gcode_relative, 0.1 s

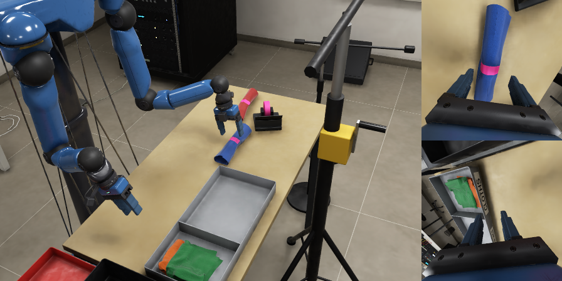R 393 -270 160, 42 12 -90, -91 1 -42, 40. L 459 335 82, 21 0 -98, 98 -2 21, 78. Base. Camera 1119 -992 1165, -40 69 -60, 89 46 -6

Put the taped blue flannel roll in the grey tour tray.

T2 G91 G1 X0.1 Y0.1 Z-5.1
